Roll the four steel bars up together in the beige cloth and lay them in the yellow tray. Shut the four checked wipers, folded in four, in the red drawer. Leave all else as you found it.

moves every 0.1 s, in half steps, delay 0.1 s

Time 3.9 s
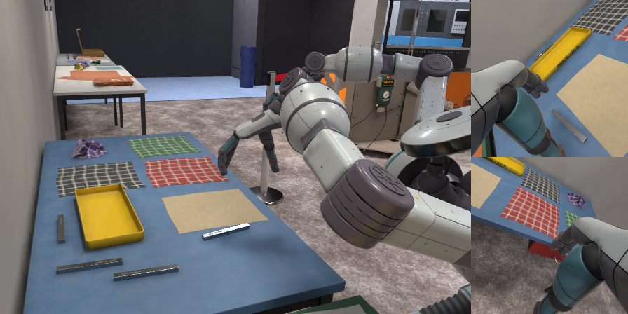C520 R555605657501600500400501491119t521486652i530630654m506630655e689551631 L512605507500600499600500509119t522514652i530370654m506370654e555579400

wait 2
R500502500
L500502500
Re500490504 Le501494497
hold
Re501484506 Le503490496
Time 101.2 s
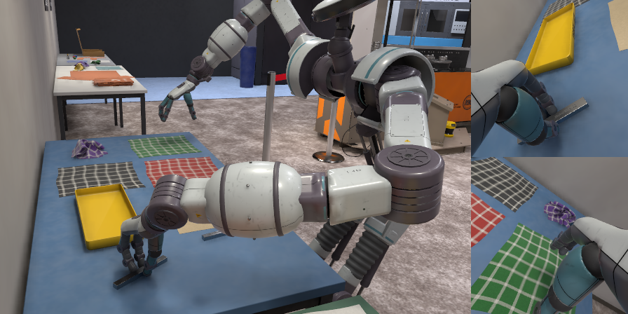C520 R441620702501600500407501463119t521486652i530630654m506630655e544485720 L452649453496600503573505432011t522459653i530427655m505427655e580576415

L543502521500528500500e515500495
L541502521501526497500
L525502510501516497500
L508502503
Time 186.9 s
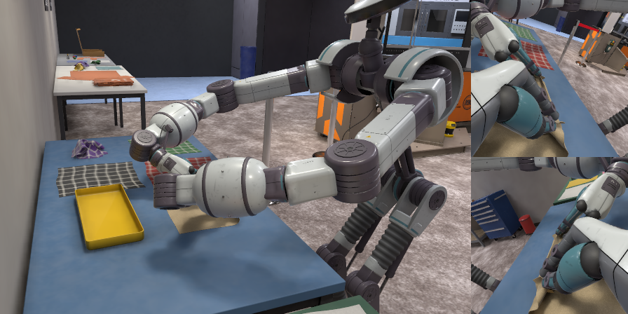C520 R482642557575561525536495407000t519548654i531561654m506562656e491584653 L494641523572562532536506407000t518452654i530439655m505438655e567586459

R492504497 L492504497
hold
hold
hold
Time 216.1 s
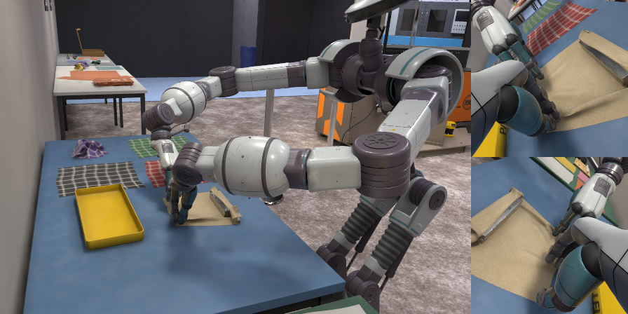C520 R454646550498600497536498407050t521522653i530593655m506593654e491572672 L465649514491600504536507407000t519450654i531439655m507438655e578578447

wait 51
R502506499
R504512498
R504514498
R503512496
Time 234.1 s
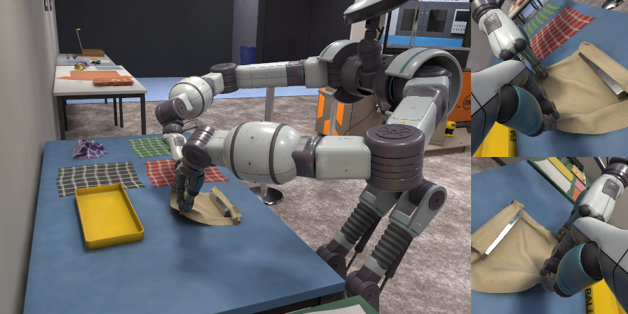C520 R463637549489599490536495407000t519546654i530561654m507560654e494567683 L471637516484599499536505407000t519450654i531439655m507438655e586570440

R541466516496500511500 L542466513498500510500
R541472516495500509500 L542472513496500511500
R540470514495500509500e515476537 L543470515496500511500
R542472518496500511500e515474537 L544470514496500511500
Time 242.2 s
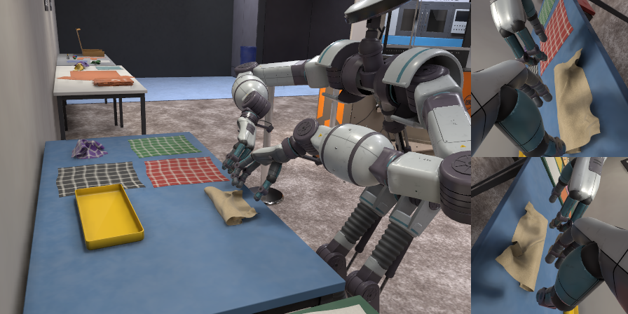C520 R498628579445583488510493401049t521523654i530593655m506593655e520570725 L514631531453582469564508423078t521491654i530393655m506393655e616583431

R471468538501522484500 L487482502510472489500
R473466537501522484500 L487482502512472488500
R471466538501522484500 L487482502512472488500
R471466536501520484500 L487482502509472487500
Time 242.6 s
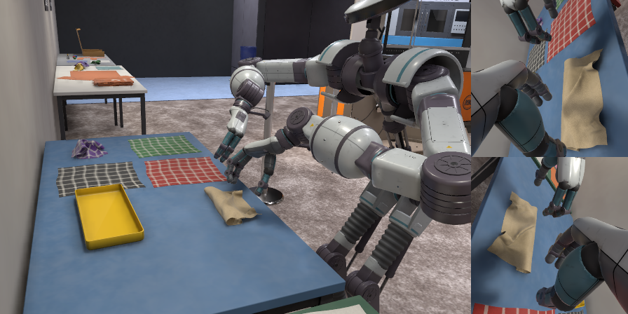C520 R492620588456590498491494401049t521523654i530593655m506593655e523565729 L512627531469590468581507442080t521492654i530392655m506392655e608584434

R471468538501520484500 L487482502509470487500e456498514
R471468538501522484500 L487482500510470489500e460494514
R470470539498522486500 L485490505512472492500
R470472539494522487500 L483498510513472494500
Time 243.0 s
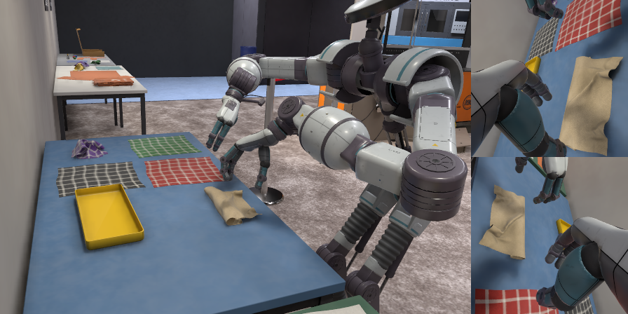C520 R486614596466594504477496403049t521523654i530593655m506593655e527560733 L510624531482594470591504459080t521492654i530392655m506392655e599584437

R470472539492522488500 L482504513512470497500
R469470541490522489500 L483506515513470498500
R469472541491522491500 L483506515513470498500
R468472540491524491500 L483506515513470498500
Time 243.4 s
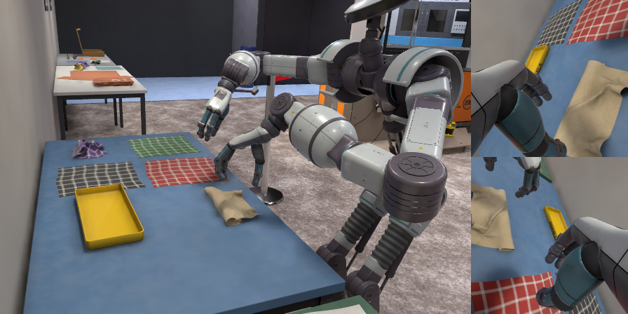C520 R480608604475597503461493408049t521523654i530593655m506593655e533558738 L506625535491597477598505480080t521492654i530392655m506392655e592590443

R470472539490522489500 L482506513513470498500e471518523
R469474541490522489500 L482506513513470498500e472516520
R469472541491522491500 L482506513513472498500
R471474541493522490500 L483508515513472498500
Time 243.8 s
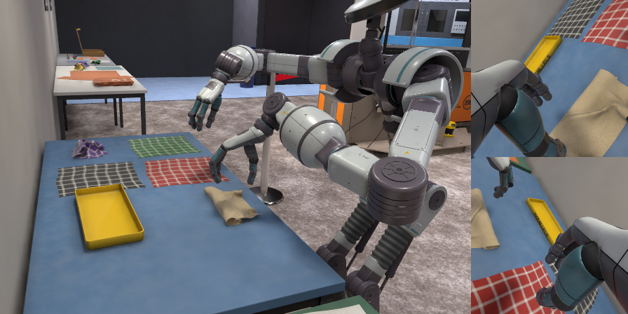C520 R473602613483599500445491417049t521523654i530593655m506593655e539555742 L503626538496599486600504504080t521492654i530392655m506392655e586594447

R471472541490524489500 L482506513513470498500
R469474541490524489500 L482506513513470498500
R469474541491522491500 L483506515513470498500
R473474537493520490500 L485506514513472498500
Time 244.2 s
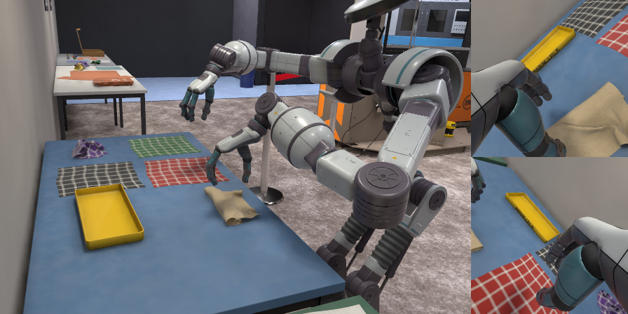C520 R467597621491600496431491429049t521523654i530593655m506593655e543554745 L499627541499600495597502526080t521492654i530392655m506392655e581600454

R483484524496514495500 L490506507508484498500
R493494508 L496502502503494501500
R500500500500500500500
hold
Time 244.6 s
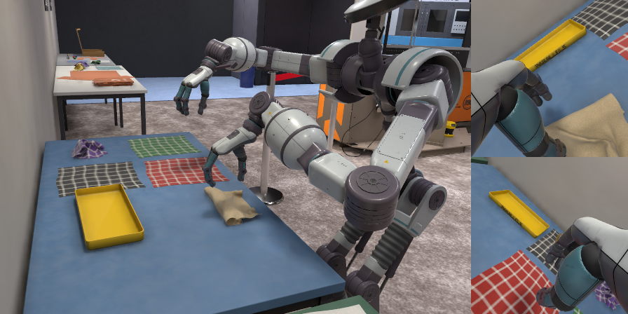C520 R464594625494600493425491435049t521523654i530593655m506593655e544553745 L497628543500600501593500536080t521492654i530392655m506392655e580602456

hold
hold
hold
L496516500500502500500t500497500i500502500m500504500e501498497
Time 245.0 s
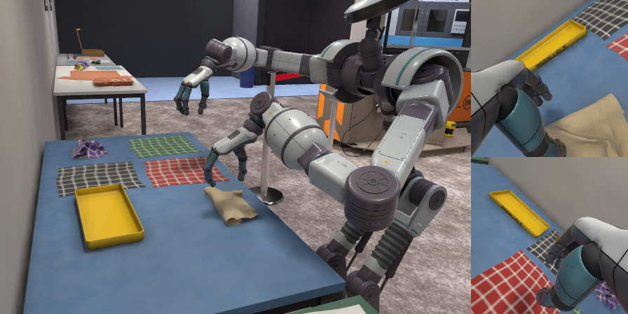C520 R464594625494600493425491435049t521523654i530593655m506593655e544553745 L497628543500600500593500536080t521492654i530392655m506392655e580602456

Re501496502 L493532499t500495500i500503500m500505500
L490538498500502500500
L491538500500504500500t500496500i500503500
L494538501t500498500i500501500m500502500
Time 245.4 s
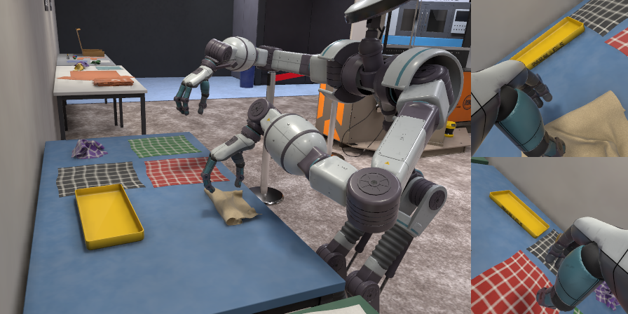C520 R464594625494600494425491434049t521523654i530593655m506593655e544553745 L495636543500600500594500534071t522488654i530395655m506397655e581604456

L494532501t500489499i500507499m500505499
L496526500t500499500i500502500m500501500
L497524499m500499500
L499522498i500498500
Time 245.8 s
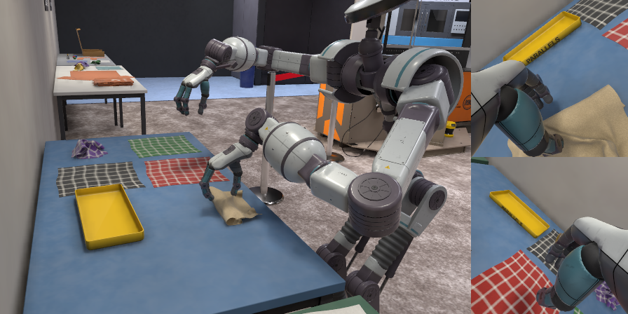C520 R464594625494600493425491434049t521523654i530593655m506593655e544553745 L494642543500600500594500534065t522484653i530399655m506399655e583607456

L500520500
L500520500
L500518500
L500510500
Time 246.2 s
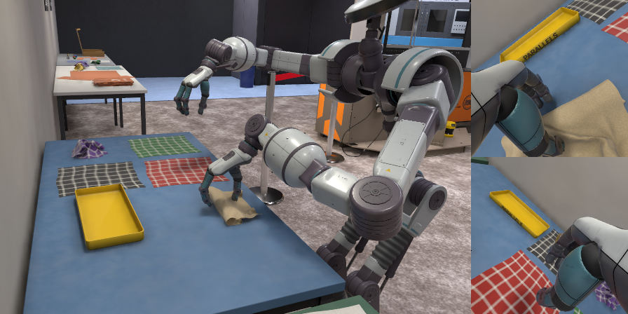C520 R464594625494600493425491434049t521523654i530593655m506593655e544553745 L494646542500600500594500534067t521486654i530398655m506398655e584609457

hold
hold
L500504500
L503508501e501498497
L503510501
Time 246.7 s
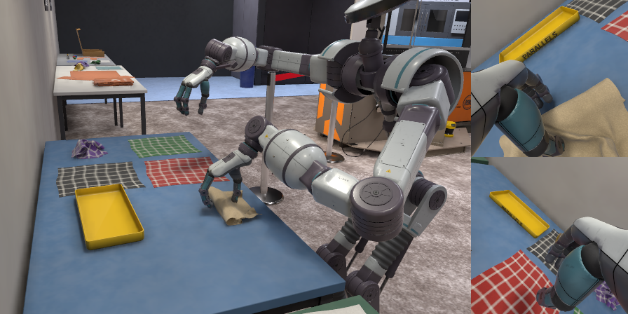C520 R464594625494600493425491434049t521523654i530593655m506593655e544553745 L494647543500600500594500534067t521486654i530398655m506398655e584609457

L503508501
hold
hold
hold
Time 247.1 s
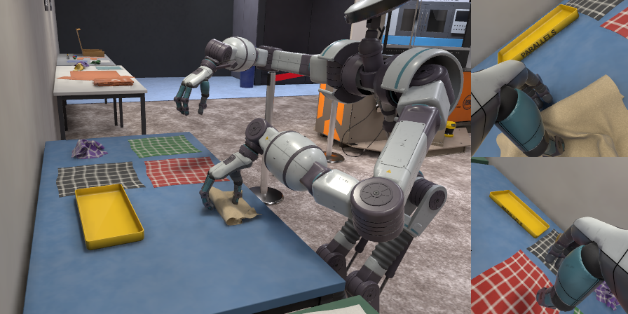C520 R464594625494600493425491434049t521523654i530593655m506593655e544553745 L495648543500600500594500534067t521486654i530398655m506398655e585609456

Lt500496500i500504500m500504500
L500502500t500495500i500505500m500505500
Lt500495500i500505500m500505500
Lt500496500i500505500m500505500
Lt500496500i500505500m500505500
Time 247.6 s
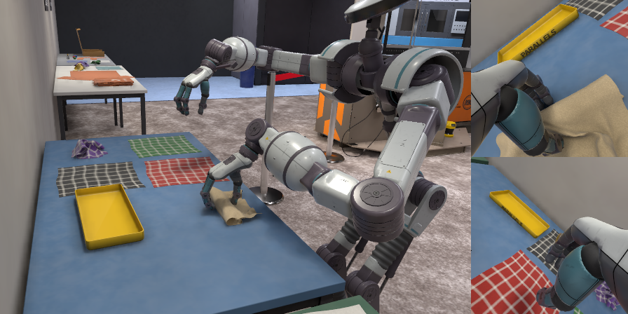C520 R464594625494600493425491434049t521523654i530593655m506593655e544553745 L495649543500600500594500534056t522481654i530404655m506404655e585609456

Lt500496500i500505500m500505500
Lt500496500i500505500m500505500
Lt500496500i500505500m500505500
Lt500495500i500505500m500505500
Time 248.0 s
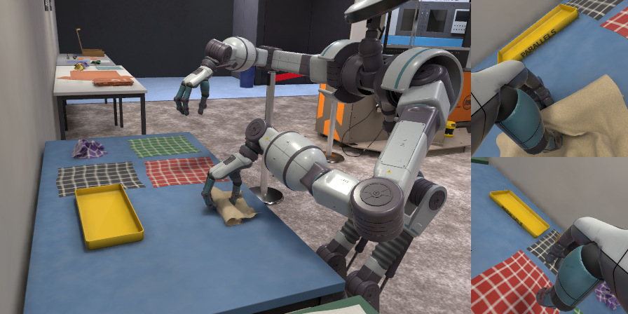C520 R464594625494600493425491434049t521523654i530593655m506593655e544553745 L495649543500600500594500534045t522476654i530410655m506410655e585609456

Lt500495500i500505500m500505500
Lt500495500i500505500m500505500
Lt499495500i500505500m500505500
Lt499495500i500505500m500505500
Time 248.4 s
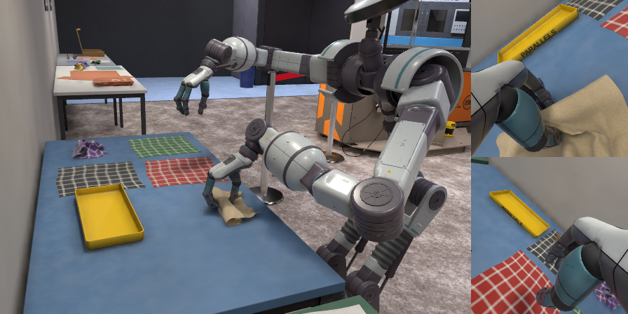C520 R464594625494600493425491434049t521523654i530593655m506593655e544553745 L495649543500600500594500534034t522470654i530416655m506416655e585609456

Lt500494500i500505500m500506500
Lt500493500i500506500m500506500
Lt500497499i500507500m500502499
Lt501490498i500506499m500505498
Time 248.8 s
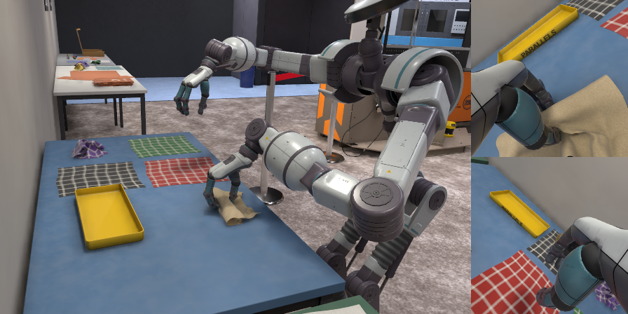C520 R464594625494600493425491434049t521523654i530593655m506593655e544553745 L495648543500600500594500534032t521471654i530419656m506418656e585609456

Lt502477494i500514495m500510496
Lt503465489i499521492m500513495
Lt504462488i499524492m501514495
hold
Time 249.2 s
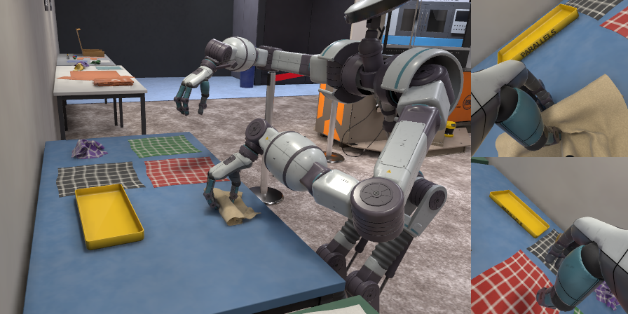C520 R464594625494600493425491434049t521523654i530593655m506593655e544553745 L495649543500600500594500534030t521470654i529419655m506419655e585609457

L500502500
Lm500514495
hold
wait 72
L500498500
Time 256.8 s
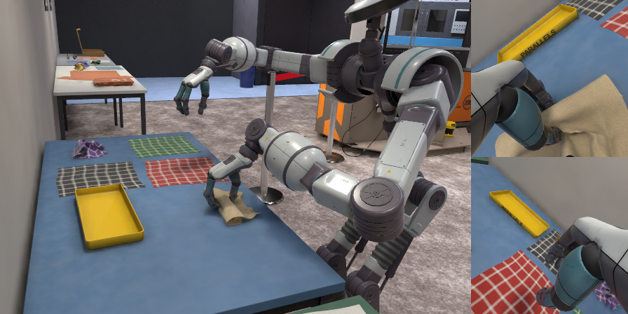C520 R464594625494600493425491434049t521523654i530593655m506593655e544553745 L495649543500600500594500534030t521470654i529419656m506419655e585609457

L500496500
L500492500
L500490500i500522492
L500488500t503462487
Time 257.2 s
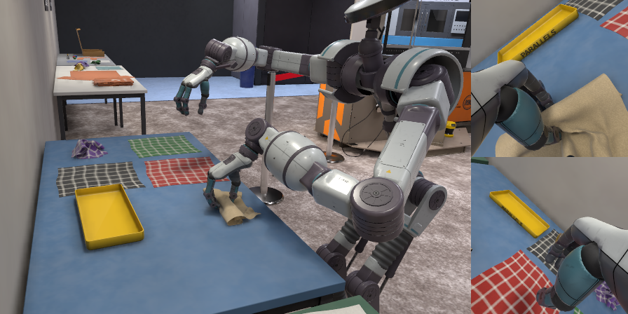C520 R464594625494600493425491434049t521523654i530593655m506593655e544553745 L495648543500600500594500534029t522470654i529421655m506419655e585609456

L500488500
L500486500
R500500500 L500484500
L500482500
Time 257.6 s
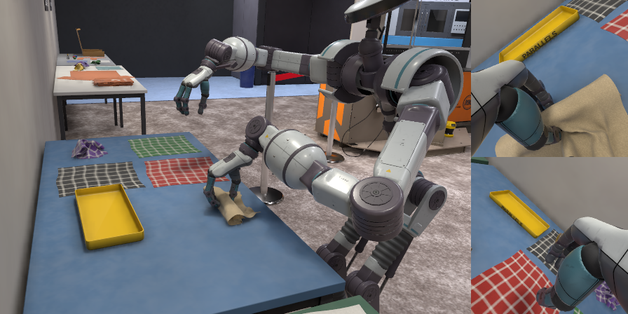C520 R464594625494600493425491434049t521523654i530593655m506593655e544553745 L495646543500600500594500534029t522470654i530421655m506419655e584608456

L500482500
L500480500
L500482500
L500486500
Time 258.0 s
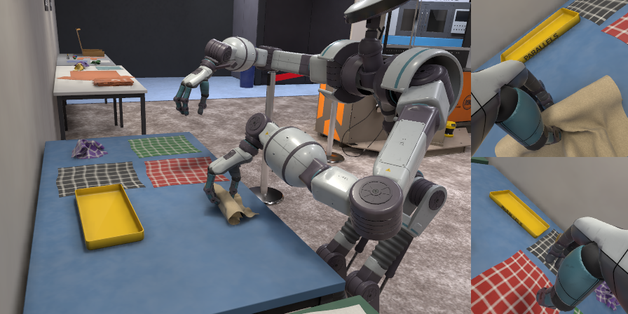C520 R464594625494600493425491434049t521523654i530593655m506593655e544553745 L495643543500600500594500534029t522470654i530421655m506419655e583607456

hold
hold
L501492502
hold
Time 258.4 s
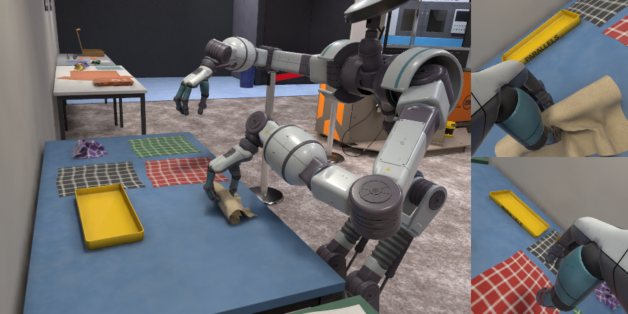C520 R464594625494600493425491434049t521523654i530593655m506593655e544553745 L495643543500600500594500534029t522470654i530421655m506419655e583607456

hold
hold
hold
hold
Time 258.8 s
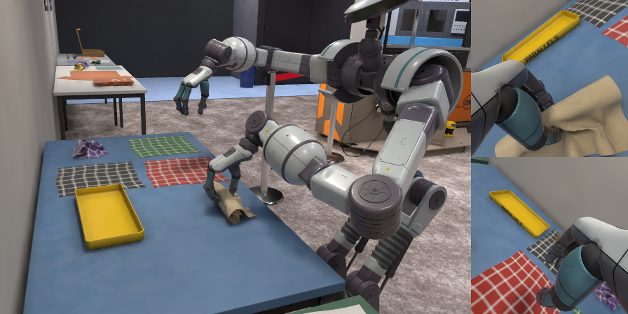C520 R464594625494600493425491434049t521523654i530593655m506593655e544553745 L495643543500600500594500534029t522470654i530421655m506419655e583607456

hold
hold
L500486500
L500478500
L500474500e493484494
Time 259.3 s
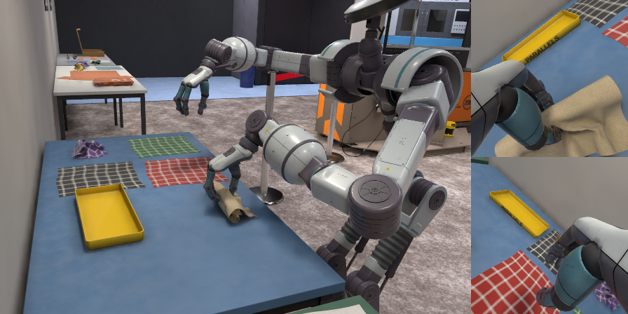C520 R464594625494600493425491434049t521523654i530593655m506593655e544553745 L494641543500600500594500534029t522470654i530421655m506419655e583607456

L500476500
L499476498
L500474500
L497472499
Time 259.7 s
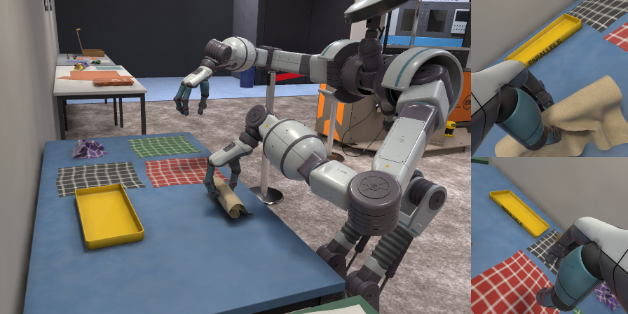C520 R464594625494600494425491434049t521523654i530593655m506593655e544553745 L494637542500600500594500534029t522470654i530421655m506419655e581604456

L496470500
L493468499
L493466499
L492466497
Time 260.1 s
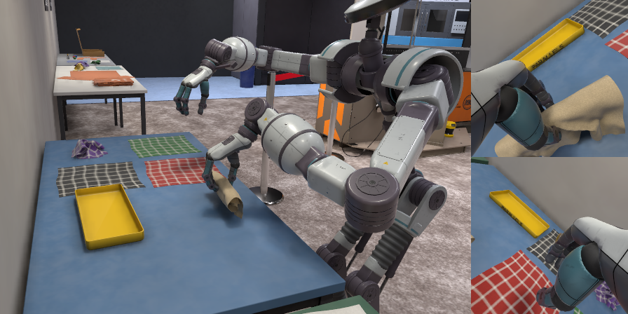C520 R464594625494600494425491434049t521523654i530593655m506593655e544553745 L493631542500600500594500534029t522470654i530421655m506419655e579602456

L492464497e488480497
L492464497e488478497
L493468499e488482499
L496478500
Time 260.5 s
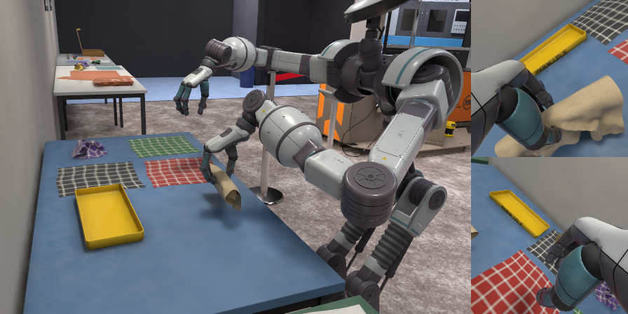C520 R464594625494600494425491434049t521523654i530593655m506593655e544553745 L491625542500600500594500534029t522470654i530421655m506419655e577599456

hold
hold
hold
hold
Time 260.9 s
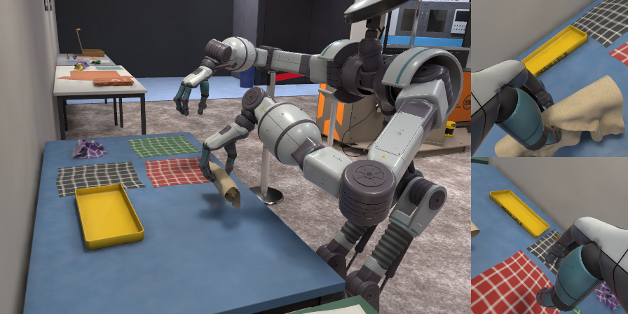C520 R464594625494600494425491434049t521523654i530593655m506593655e544553745 L491624542500600500594500534029t522470654i530421655m506419655e577598456

hold
L503492501
hold
hold
hold
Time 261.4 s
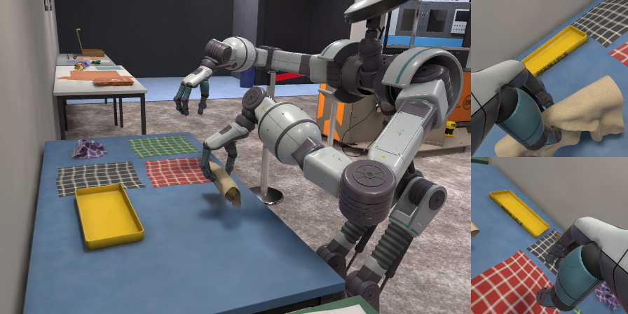C520 R464594625494600493425491434049t521523654i530593655m506593655e544553745 L491624542500600500594500534029t522470654i530421655m506419655e577598456

L501494502
L494490501
L480484496499500503500
L470480492498500505500
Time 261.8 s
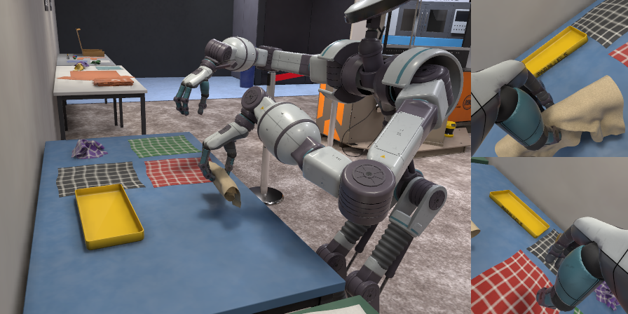C520 R464594625494600494425491434049t521523654i530593655m506593655e544553745 L488623541499600500594501534029t522470654i530421655m506419655e576598456

L466480494
L465478492498498505500
L465478492498498505500
L465478492498498505500e487486502
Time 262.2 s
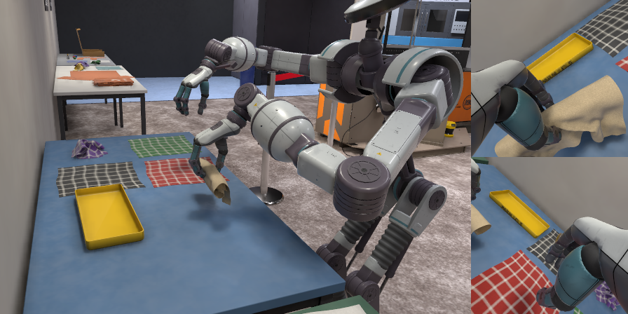C520 R464594625494600494425491434049t521523654i530593655m506593655e544553745 L481620539496600498594504535029t522470654i530421655m506419655e573596458

L465480492499498507500e488486503
L460484490499498507500e488490503
L455490488497500508500e487492506
L449492486497498508500e488494508
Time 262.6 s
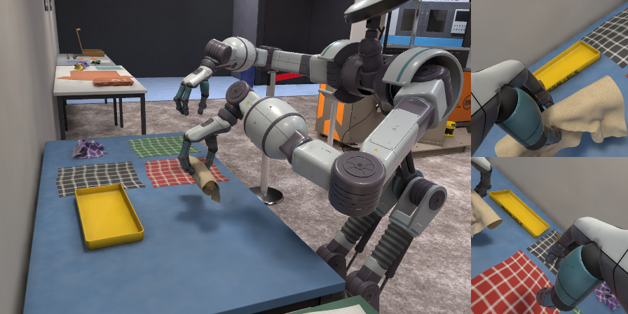C520 R464594625494600494425491434049t521523654i530593655m506593655e544553745 L472618537492600497593509535029t522470654i530421655m506419655e570594459

L447492487497498508500e489494510
L447494487496498511500e487494510
L447494487496498511500e486496509
L447494487498498510500e487498510
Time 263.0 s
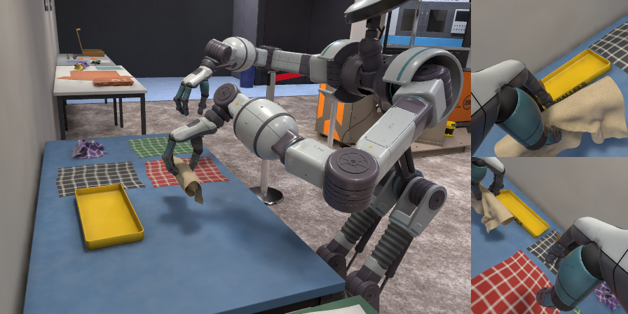C520 R464594625494600494425491434049t521523654i530593655m506593655e544553745 L458618533485599494592516537029t522470654i530421655m506419655e567593462

L449494486498498510500e487496510
L449494486495498509500e487496510
L449494486495500509500e486496513
L447492487496500511500e486496513
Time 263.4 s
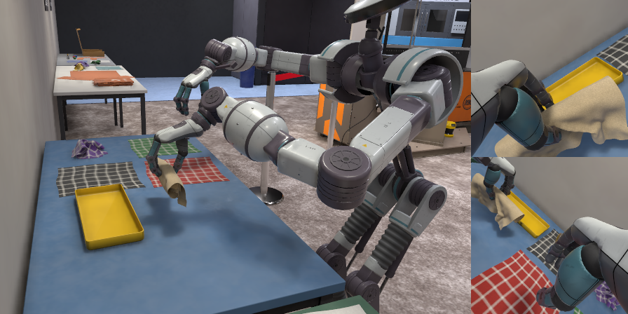C520 R464594625494600494425491434049t521523654i530593655m506593655e544553745 L448618530481598491591521537029t522470654i530421655m506419655e564592464

L447492487498498510500e486496513
L448494489498498510500e485498514
L447492487496498511500e485496514
L449496486496498511500e485496516
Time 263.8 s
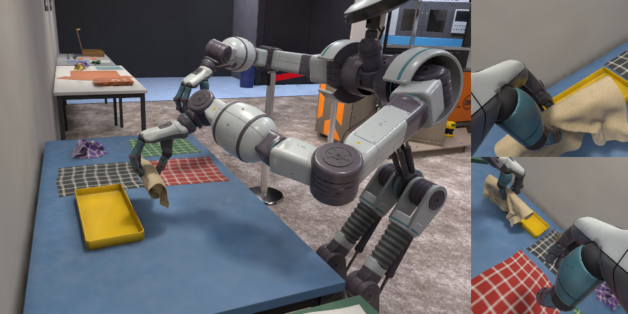C520 R464594625494600494425491434049t521523654i530593655m506593655e544553745 L436618527475596489589528537029t521470654i530421655m506420655e560592468

L449494486498498510500e485496516
L450494488498498510500e485496516
L449496486495498509500e483498519
L449494486495498509500e483496519
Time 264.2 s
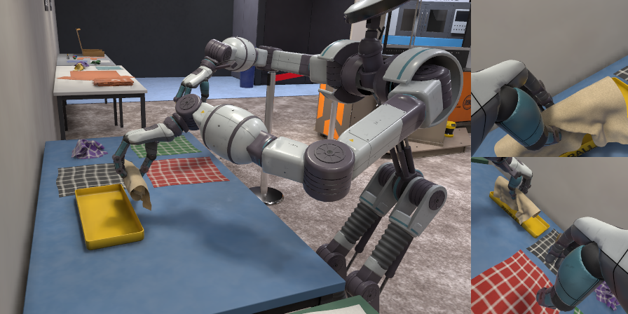C520 R464594625494600494425491434049t521523654i530593655m506593655e544553745 L424618523469594486586534538029t521470654i530421655m506420655e556591472

L455496488498500510500e486498518
L459496488498500510500e489498514
L464498490497500508500e489498514
L468500489496500506500e489500514
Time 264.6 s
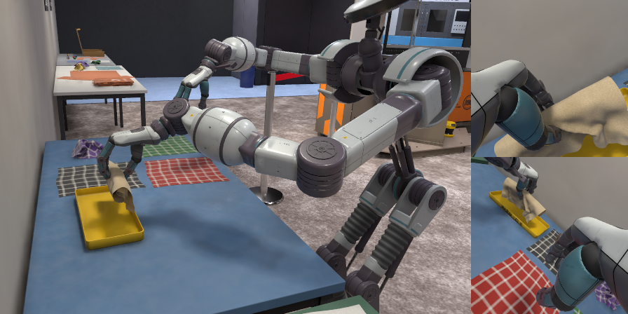C520 R464594625494600494425491434049t521523654i530593655m506593655e544553745 L414619521465592484584539537029t521470654i530421655m506420655e553591476

L467500487498500505500e491500513
L466500489499500507500e490498516
L466500489497500508500e490498516
L469502490e490500516
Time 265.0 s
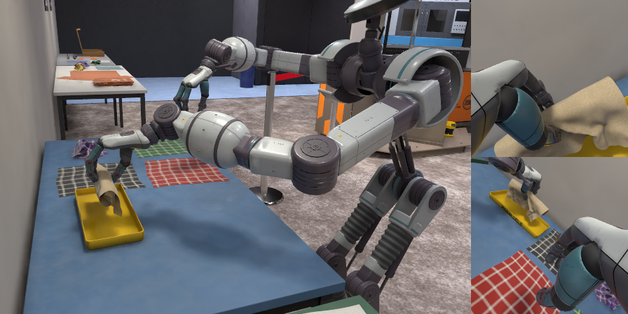C520 R464594625494600494425491434049t521523654i530593655m506593655e544553745 L405621517461590482582543536029t521470654i530421655m506420655e550590480

L473506491498500505500i499522492e490502516
L477506493498500505500e493502512
L481508493498500505500m501513495e494502512
L487514495e496506511
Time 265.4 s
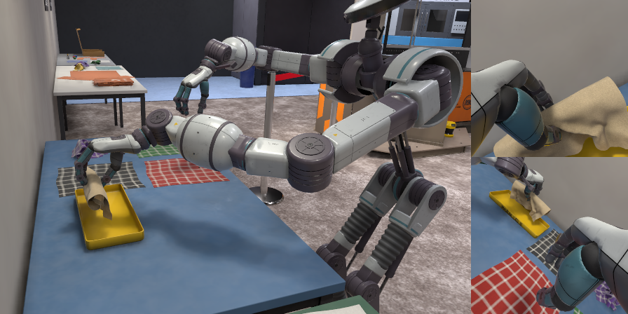C520 R464594625494600494425491434049t521523654i530593655m506593655e544553745 L400623515459589481581545536029t521470654i529421655m506420655e548591483

L487510495e496504511
L489508496499500503500e495504509
L495500498e497502504
hold
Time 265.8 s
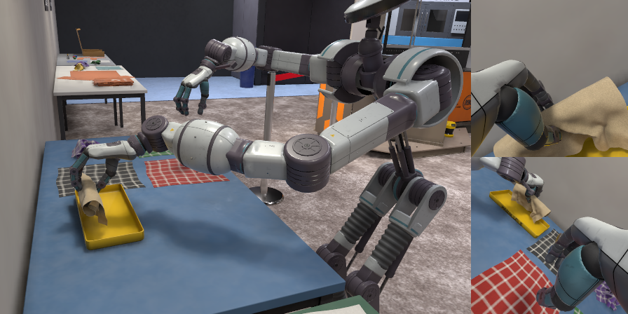C520 R464594625494600494425491434049t521523654i530593655m506593655e544553745 L397626514458589481581547536029t521470654i529421655m506420655e547592485

hold
hold
hold
hold
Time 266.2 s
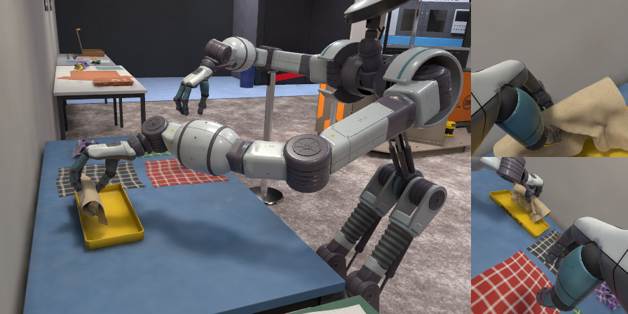C520 R464594625494600494425491434049t521523654i530593655m506593655e544553745 L397626514457588481581547536029t521470654i529421655m506420655e547592485

L503492501
hold
hold
hold
